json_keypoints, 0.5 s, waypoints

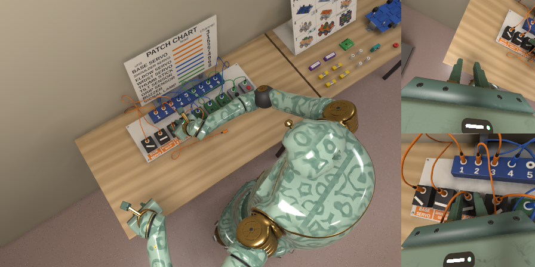R 585 22 62, 66 2 -75, 4 -100 0, 26. L 415 398 249, 50 -5 -87, -10 -100 0, 26. Base. Camera 161 393 1412, 21 -28 -93, -78 -62 1
{"right": {"points": [505.4, 19.2, 151.7, 584.0, 44.8, 61.8, 585.6, -1.2, 61.9]}, "left": {"points": [355.7, 403.3, 353.4, 413.0, 374.8, 249.4, 417.4, 420.5, 249.4]}, "base": [0.0, 0.0, 0.000]}

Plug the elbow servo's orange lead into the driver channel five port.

{"right": {"points": [457.8, -6.4, 218.7, 509.4, 13.3, 109.7, 522.7, -30.0, 117.9]}, "left": {"points": [355.4, 402.8, 353.6, 412.7, 374.3, 249.6, 417.1, 420.0, 249.6]}}
